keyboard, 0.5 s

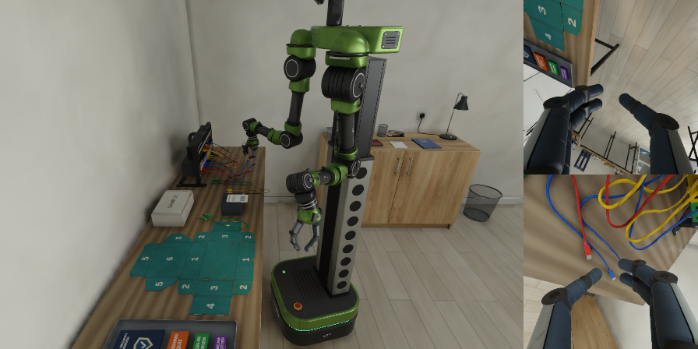R -97 793 1802, -28 87 40, -61 -48 62, 23, tips 0 -21 145, 12 19 147, -12 20 147. L 142 715 802, -24 88 -41, 93 33 16, 22, tips 0 20 146, 12 -19 147, -12 -19 147. Base. Camera 1706, 0 46 89, 100 1 0

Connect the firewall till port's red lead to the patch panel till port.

R> a1 f42 w1 k9 e1 l8 L> w1 x1
